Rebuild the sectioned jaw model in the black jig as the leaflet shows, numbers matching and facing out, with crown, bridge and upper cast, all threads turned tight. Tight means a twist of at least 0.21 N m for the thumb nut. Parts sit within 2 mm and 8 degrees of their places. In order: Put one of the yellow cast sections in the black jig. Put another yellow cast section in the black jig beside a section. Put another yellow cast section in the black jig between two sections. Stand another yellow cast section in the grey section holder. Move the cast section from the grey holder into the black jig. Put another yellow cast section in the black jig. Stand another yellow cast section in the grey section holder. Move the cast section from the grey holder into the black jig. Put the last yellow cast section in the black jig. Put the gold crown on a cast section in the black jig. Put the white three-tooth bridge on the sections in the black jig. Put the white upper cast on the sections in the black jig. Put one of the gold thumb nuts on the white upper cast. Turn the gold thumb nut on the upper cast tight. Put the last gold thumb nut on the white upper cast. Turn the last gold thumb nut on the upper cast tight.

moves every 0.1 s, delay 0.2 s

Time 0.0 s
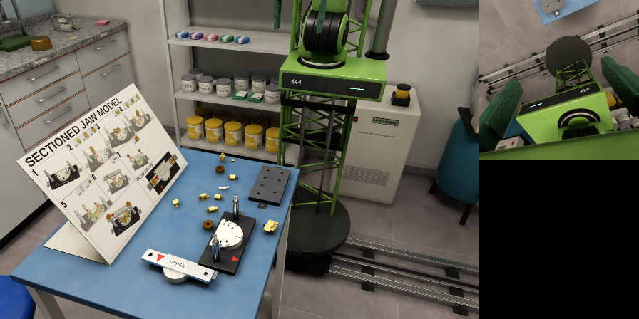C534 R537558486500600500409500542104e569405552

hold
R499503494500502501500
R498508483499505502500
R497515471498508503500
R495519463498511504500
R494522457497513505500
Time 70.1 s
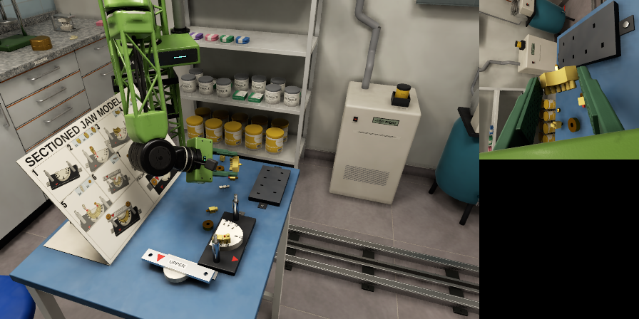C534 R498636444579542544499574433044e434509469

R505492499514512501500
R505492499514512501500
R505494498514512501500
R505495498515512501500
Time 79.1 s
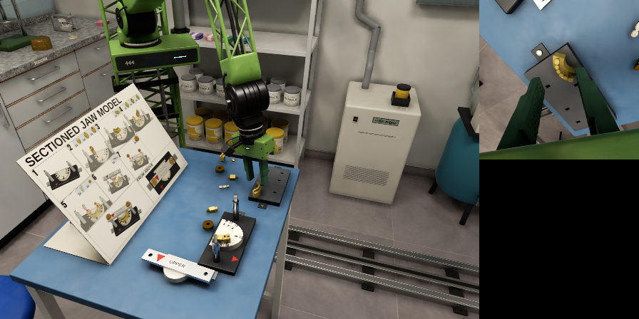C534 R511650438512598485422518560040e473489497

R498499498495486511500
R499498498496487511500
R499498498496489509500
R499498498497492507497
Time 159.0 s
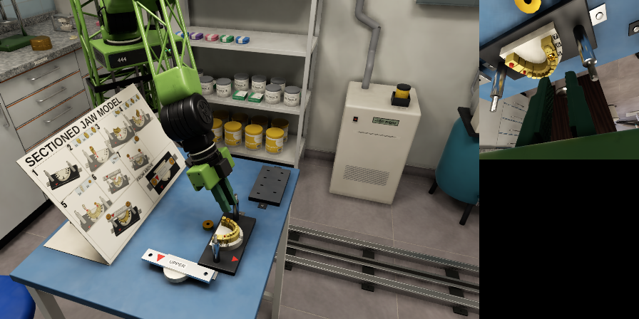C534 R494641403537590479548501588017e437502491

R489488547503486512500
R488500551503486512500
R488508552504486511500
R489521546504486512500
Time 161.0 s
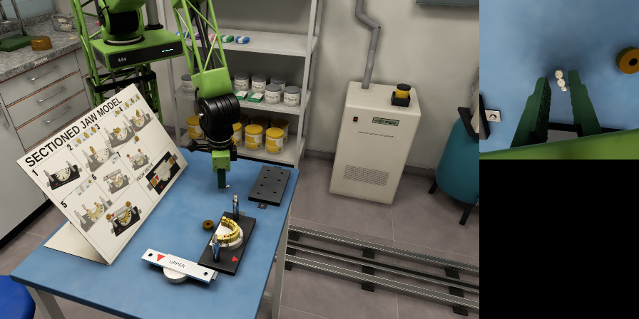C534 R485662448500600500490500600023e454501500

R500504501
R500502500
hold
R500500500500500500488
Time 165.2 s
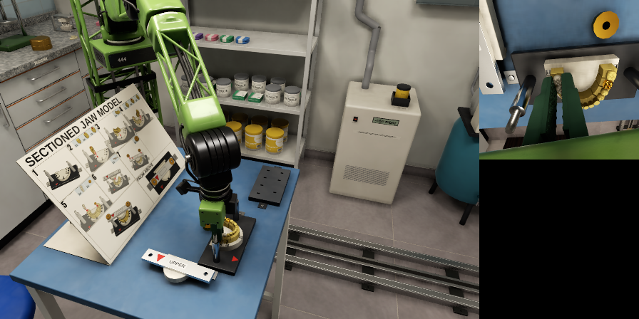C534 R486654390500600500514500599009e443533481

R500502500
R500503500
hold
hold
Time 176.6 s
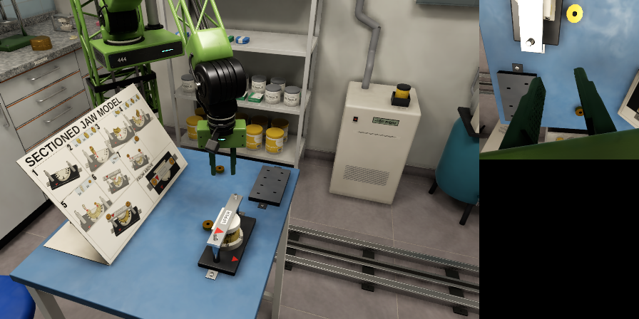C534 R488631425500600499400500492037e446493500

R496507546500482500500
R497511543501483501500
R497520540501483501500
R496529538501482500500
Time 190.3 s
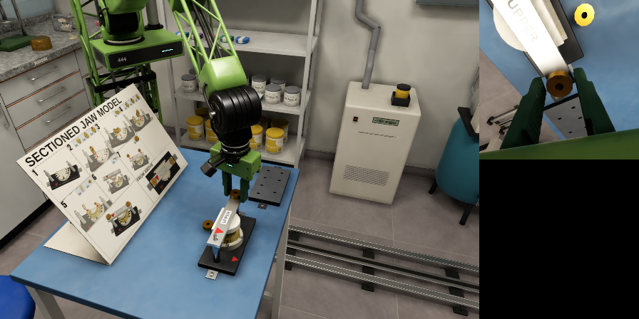C534 R496642412500600500411500546036e451510493

R500500500500460500500
R500500500500460500500
R500500500500459500500
R500500500500459500500
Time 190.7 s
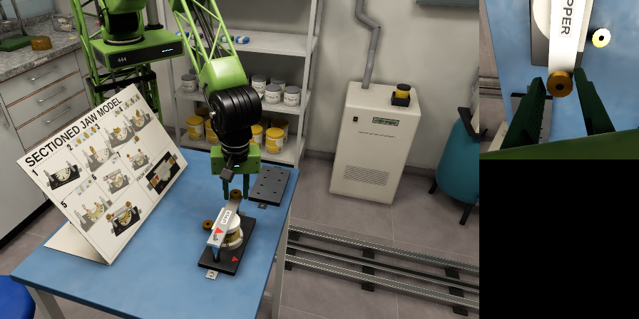C534 R496642412500600500401500488036e451510493

R500500500500460500500
R500500500500460500500
R500500500500460500500
R500500500500460500500
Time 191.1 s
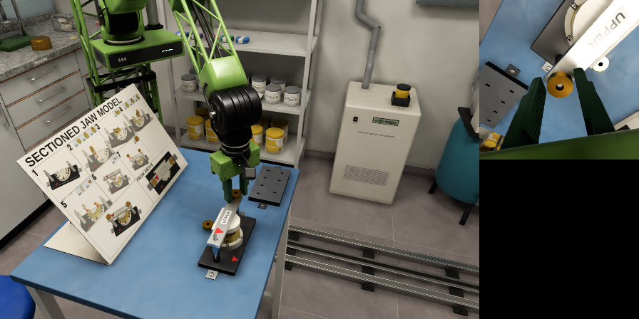C534 R496642412500600500425500434036e451510493

R500500500500460500500
R500500500500459500500
R500500500500459500500
R500500500500460500500
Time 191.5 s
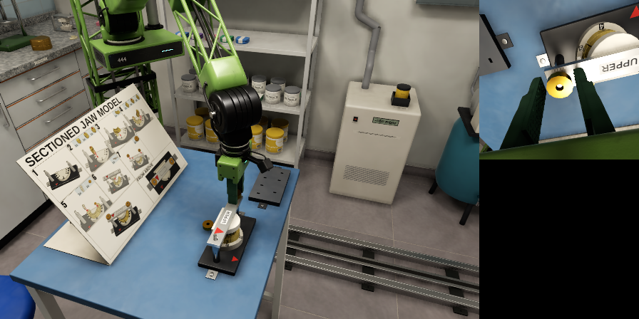C534 R496642412500600500476500403036e451510493

R500500500500460500500
R500500500500460500500
R500500500500460500500
R500500500500460500500
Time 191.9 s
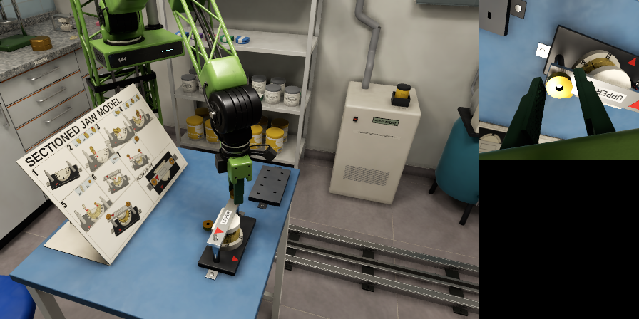C534 R496642412500600500536500407036e451510493

R500500500500459500500
R500500500500459500500
R500500500500460500500
R500500500500460500500
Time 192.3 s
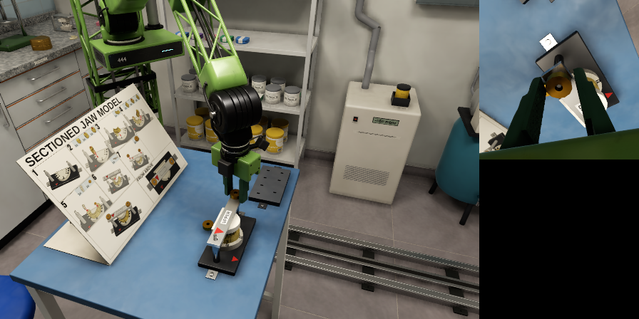C534 R496642412500600500583500444036e451510493

R500500500500463499500
R500500500500478499500
R499500500500493500500
R500500500
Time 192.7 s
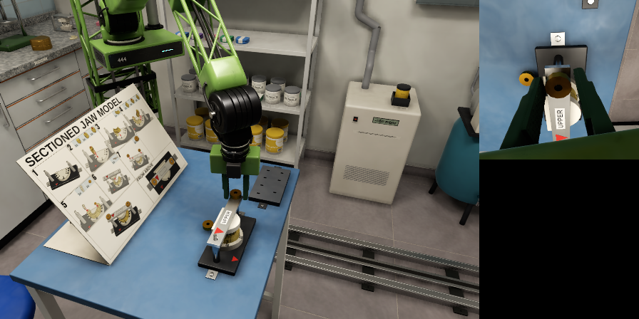C534 R496642412501600500600500495036e451510493

R500500500500500500496
hold
R500500500
hold
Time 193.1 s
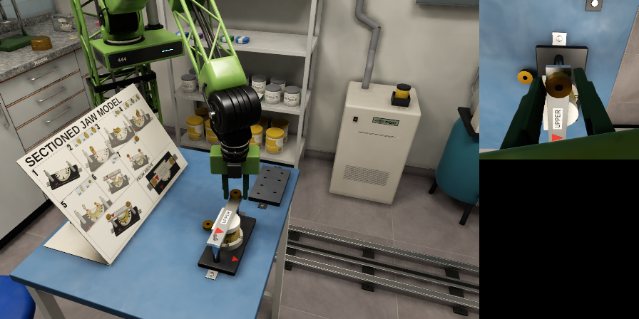C534 R496642412500600500600500497033e450510493

R500501500500500500468
hold
hold
R500500500
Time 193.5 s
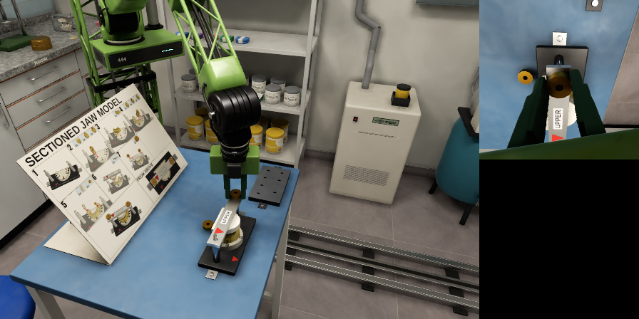C534 R496642412500600500600500497027e450510493

hold
hold
R500500500500517500500
R500500500500534500500
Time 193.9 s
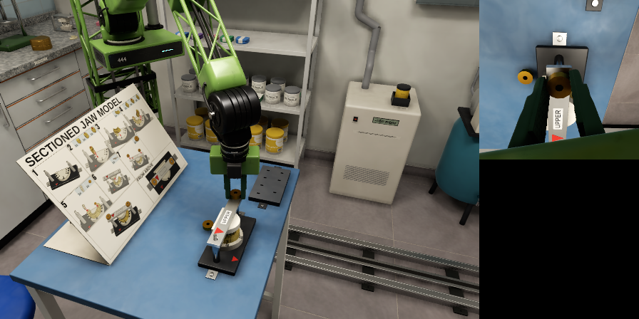C534 R496642412500600500600500497026e450510493

R500500500500540500500
R500500500500540500500
R500500500500541500500
R500500500500541500500
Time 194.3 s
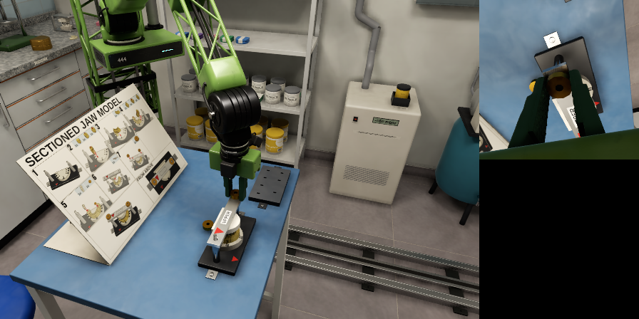C534 R496642412500600500588500453026e450510493

R500500500500540500500
R500500500501540500500
R500500500501540500500
R500500500500541500500
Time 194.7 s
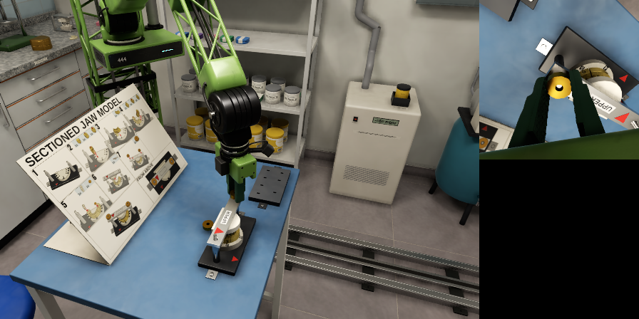C534 R496642412500600500545500411026e451510493

R500500500500541500500
R500500500501540500500
R500500500501540500500
R500500500500540500500
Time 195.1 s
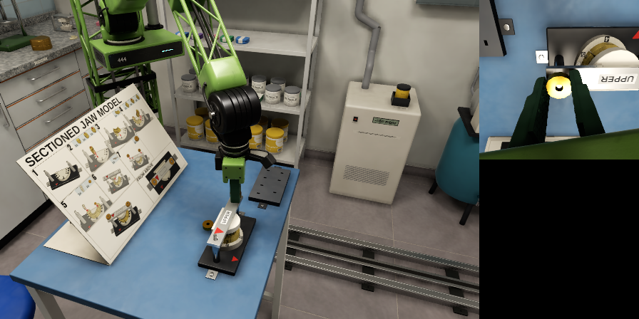C534 R496642412500600500486500401026e451510493

R500500501500541500500
R500500501501541500500
R500499501501540500500
R500499500500540500500
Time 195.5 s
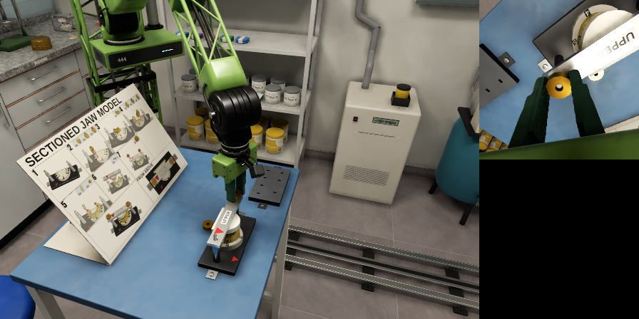C534 R496642412500600500432500426026e451510493

R500499501501541500500
R500499501501541500500
R500499501500540500500
R500499501500540500500
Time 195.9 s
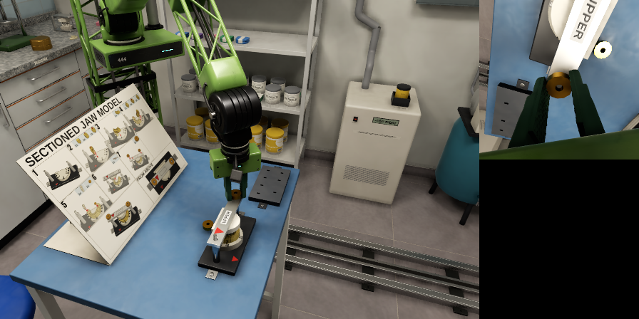C534 R496642412500600500403500478026e451510493

R500499501500540499500
R500499501500541499500
R500499501500541500500
R501499501500540500500
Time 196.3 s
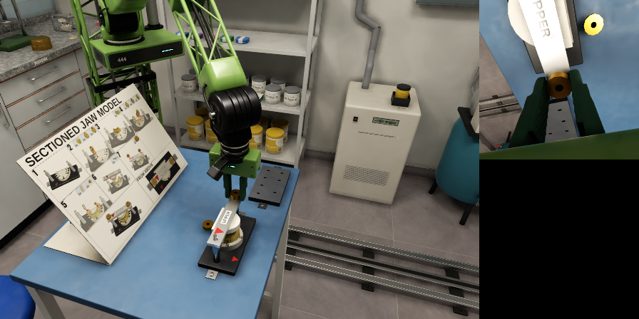C534 R496643412500600500407500537026e451510493

R501499501500540499500
R501499501500540499500
R500499500500541500500
R501499500500541500500
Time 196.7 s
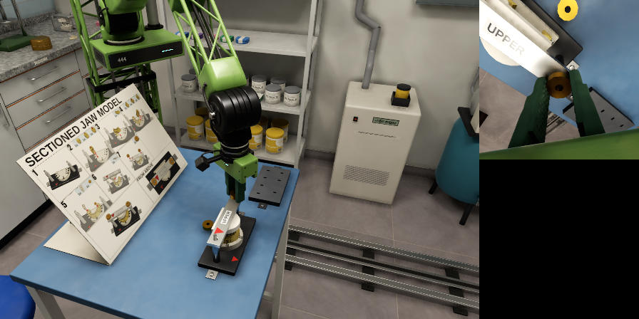C534 R496643412500600500444500583026e451510493

R501499500500540499500
R501499500500540499500
R501499500500541500500
R501499500500541500500
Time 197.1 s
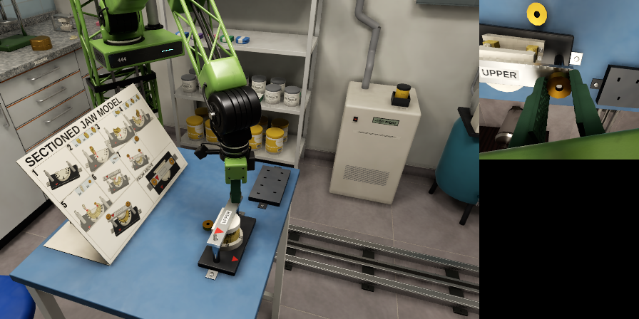C534 R496643412500600500501500600026e451510493

R501499500500540500500
R501499500500540500500
R501499500500530500500
R501499500500514500510
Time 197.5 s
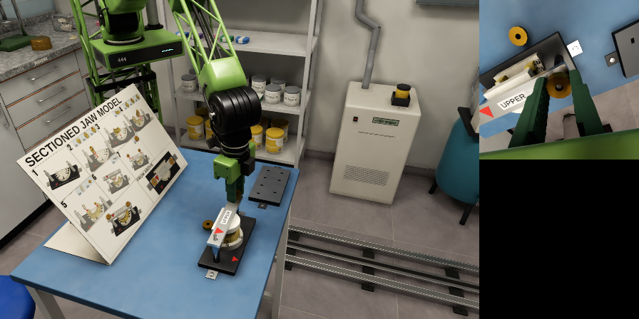C534 R496643412500600500558500582026e451510493

hold
hold
hold
hold
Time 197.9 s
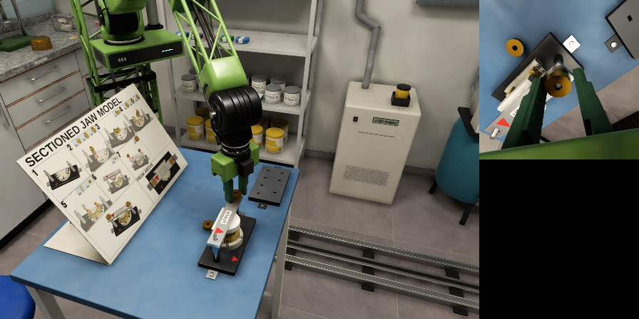C534 R497642412500600500573500568036e451510493

R499500500500489500500
R500500500500473500500
R500500500500463500500
R500500500500460500500
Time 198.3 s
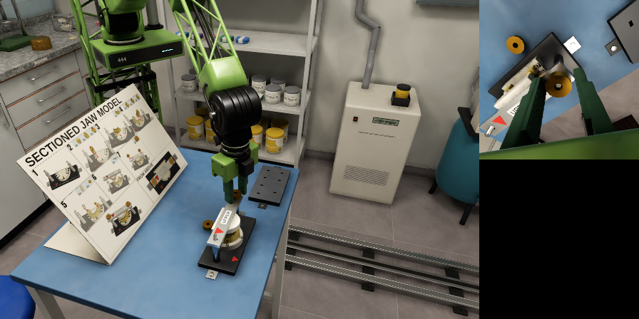C534 R496642412500600500564500577036e451510493

R500500500500460500500
R500500500500460499500
R500500500500459500500
R500500500500459500500
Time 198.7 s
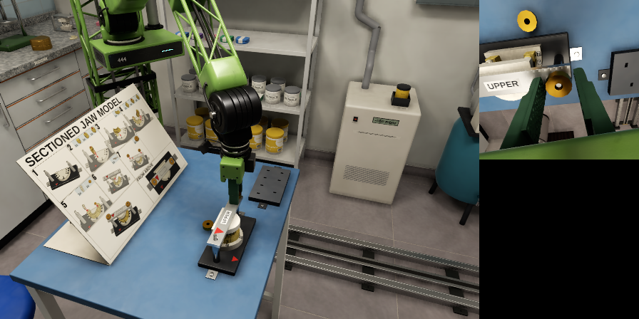C534 R496642412500600500511500599036e451510493

R501500500500460500500
R500500500500460500500
R499500500500460500500
R500500500500460500500
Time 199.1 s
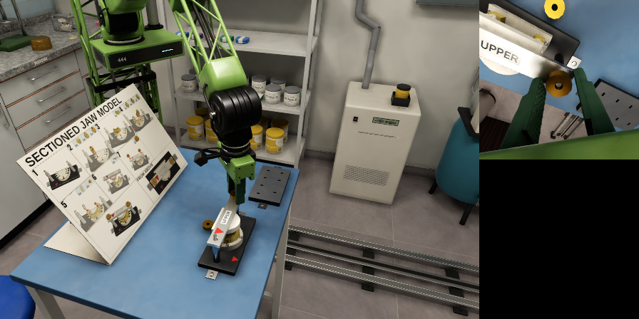C534 R496642412500600500452500588036e451510493

R500500500500459500500
R500500500500459500500
R500500500500460500500
R500500500500460500500
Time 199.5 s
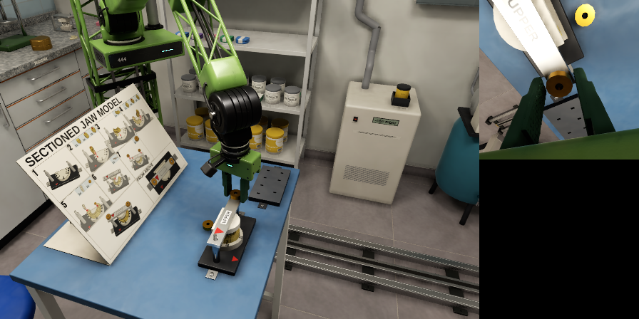C534 R496642412500600500411500545036e451510493

R500500500500460500500
R500500500500460500500
R500500500500460500500
R500500500500459500500
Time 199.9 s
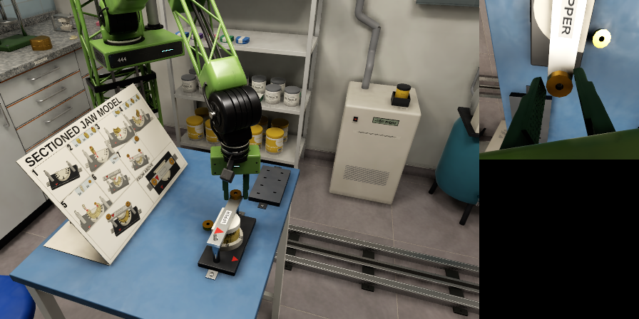C534 R496642412500600500401500487036e451510493

R500499500500459500500
R500500500500460500500
R500500500500460500500
R500500500500460500500
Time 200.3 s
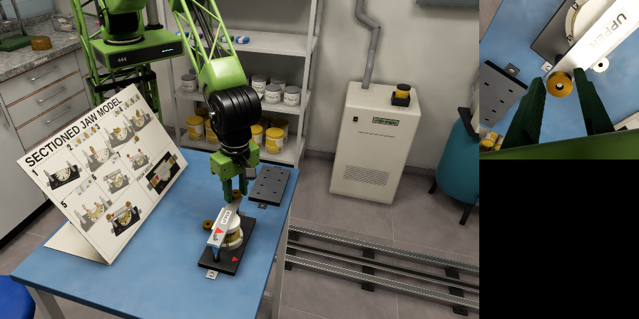C534 R496642412500600500426500432036e451510493

R500500500500460500500
R500500500500460500500
R500500500500459500500
R500500500500459500500
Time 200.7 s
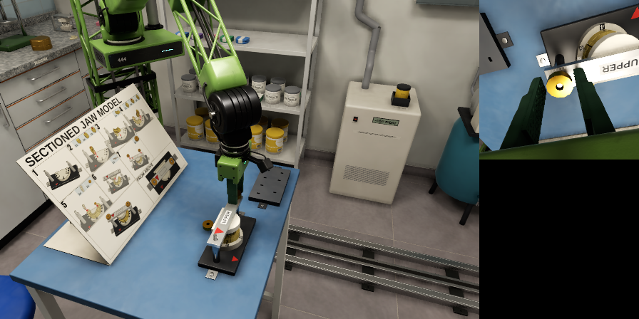C534 R496642412500600500477500403036e451510493

R500500500500460500500
R500500500500460500500
R500500500500460500500
R500500500500460500500
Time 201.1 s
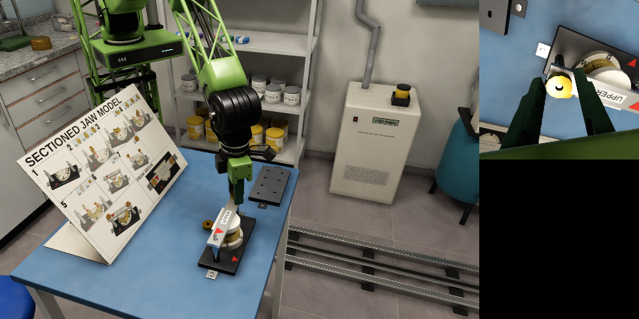C534 R496642412500600500537500407036e451510493

R500500500500459500500
R500500500500459500500
R500500500500460500500
R500500500500460500500
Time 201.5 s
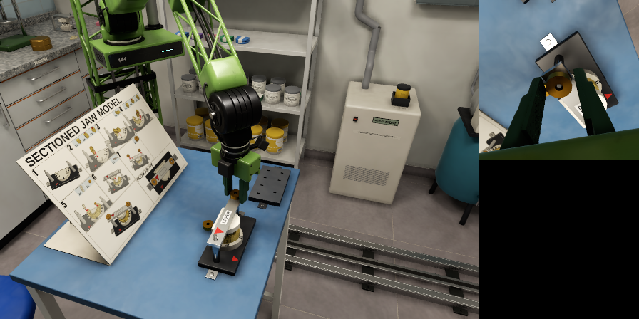C534 R496642412500600500583500445036e451510493

R500500500500465499496
R500501500500480499500
hold
R500501500500499500500
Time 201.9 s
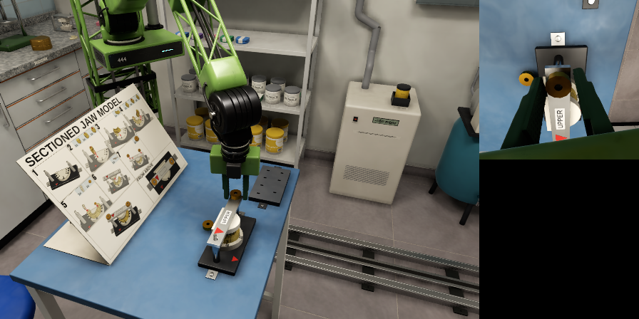C534 R496642412500600500600500495032e451510493

R500500500500500500468
hold
hold
hold
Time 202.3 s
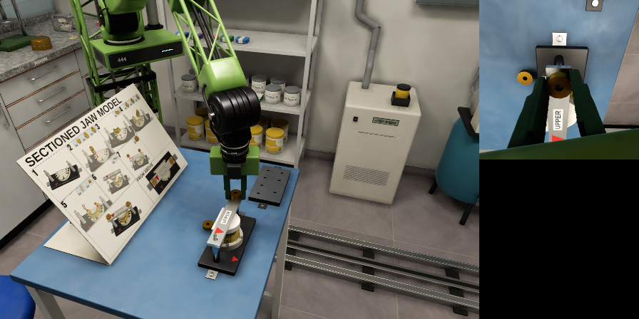C534 R496643412501600500600499497027e450510493

hold
hold
R500499500500517500500
R500499500500534500500
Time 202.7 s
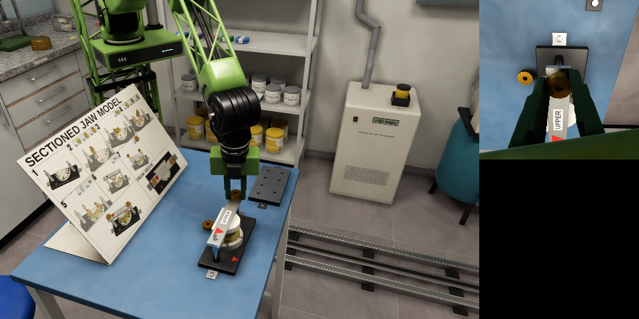C534 R496643412500600500600500497026e450510493

R500499500500540500500
R500499500500540500500
R500499500500540501500
R500499500500540501500
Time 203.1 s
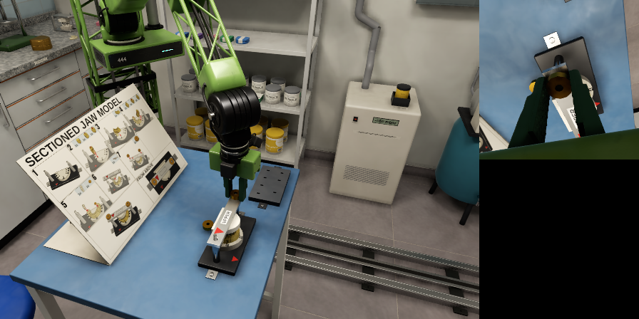C534 R496643412501600500588500452026e450510493

R500499500500540500500
R500499500500541500500
R500499500500541500500
R500499500500540500500
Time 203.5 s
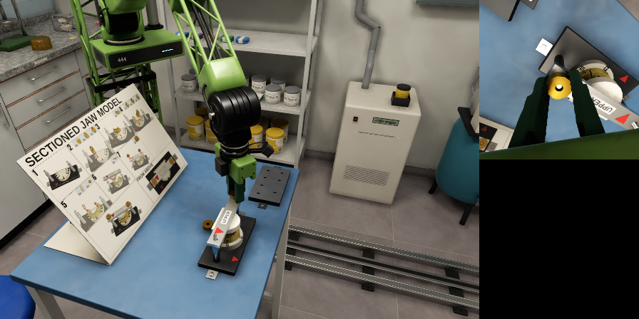C534 R496643412500600500545500411026e450510493

R500499500501540500500
R500499500501541500500
R500499500500541500500
R500499500500540500500
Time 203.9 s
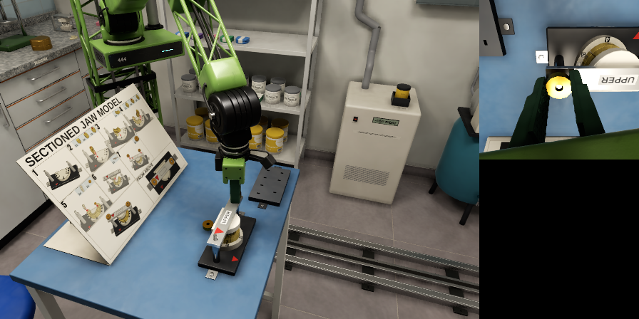C534 R496643412500600500487500401026e451510493

R500499501501540500500
R500499500501541500500
R500499500501541500500
R500499501500540500500
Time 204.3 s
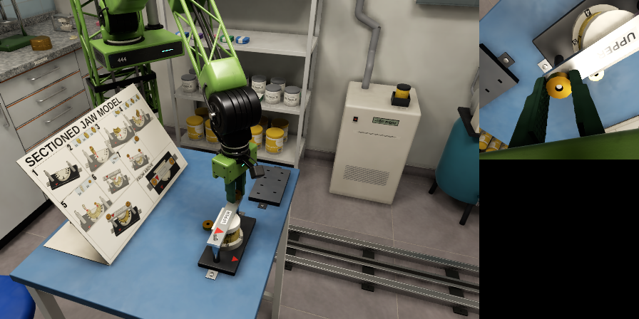C534 R496643412500600500433500426026e451510493

R500499501500540500500
R500499501501540499500
R500499500500540499500
R500499500500541500500
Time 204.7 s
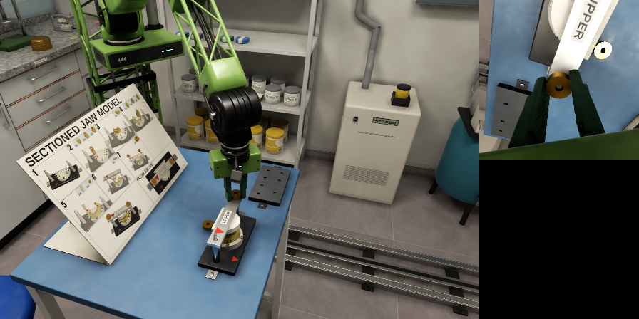C534 R496643412500600500403500477026e451510493

R501499501500541500500
R501499501500540499500
R500499501500540499500
R500499500500541500500
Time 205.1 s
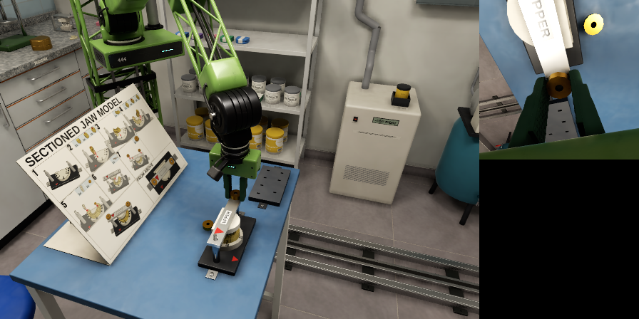C534 R496643412500600500407500537026e451510493

R500499500500541500500
R501499500500540499500
R501499500500540499500
R501499500500540500500
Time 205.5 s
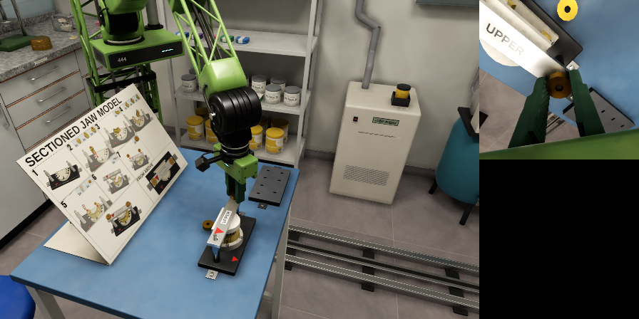C534 R496643412500600500445500583026e451511493

R501499500500541500500
R501499500500541499500
R501499500500540500500
R501499500500540500500
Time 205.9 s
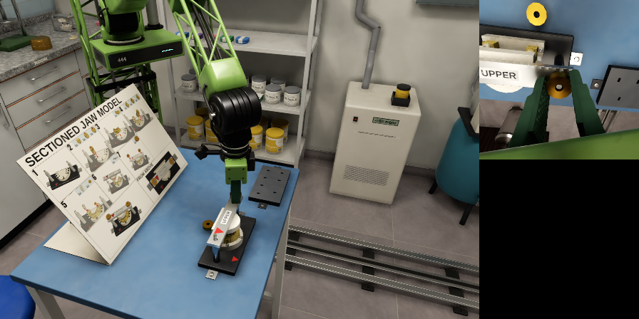C534 R496643412500600500502500600026e451511493

R501499500500541500500
R501498500500540500500
R501498500500530500500
R501498500500514500510
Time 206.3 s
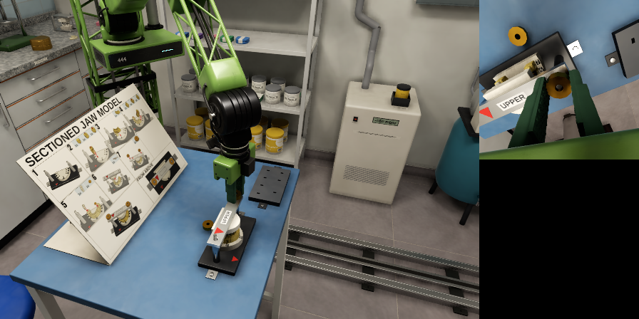C534 R496643412500600500558500581026e451511493

hold
hold
R499501500
R499501500
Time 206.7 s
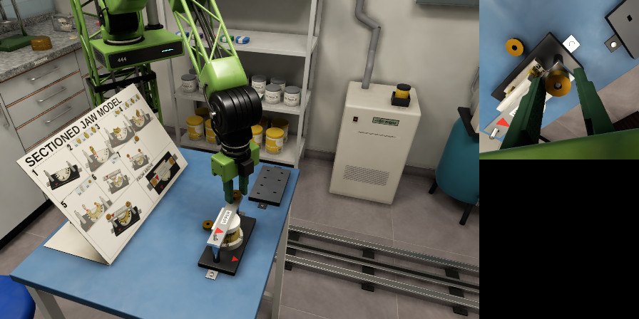C534 R497642412500600500573500568036e451510493

R500500500500489500500
R500500500500473500500
R500500500500463500500
R500500500500460500500
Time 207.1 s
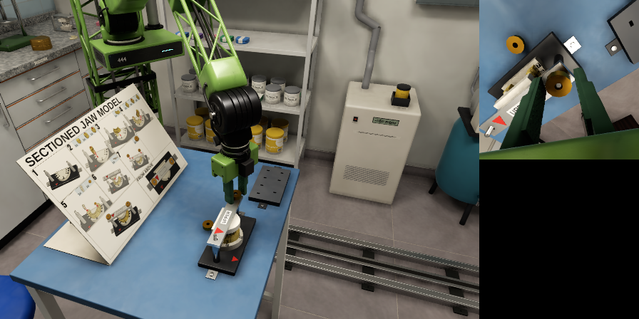C534 R496642412500600500564500577036e451510493

R500500500500460500500
R500500500500460500500
R500500500500460500500
R500500500500459500500
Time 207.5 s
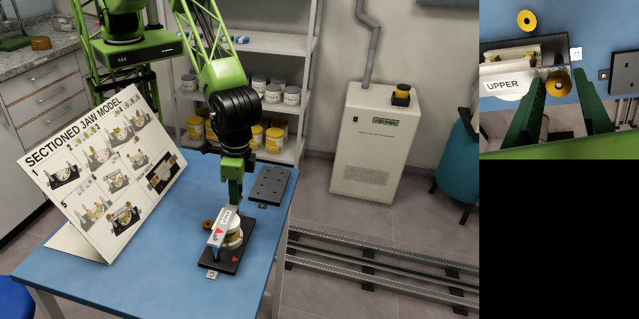C534 R496643412500600500511500599036e451510493

R500500500500459500500
R500500500500460500500
R500500500500460500500
R500500500500460500500
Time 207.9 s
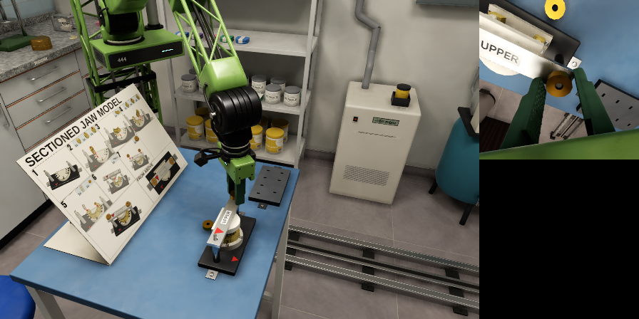C534 R496643412500600500452500588036e451510493

R500500500500460500500
R500500500500460500500
R500500500500459500500
R500500500500459500500
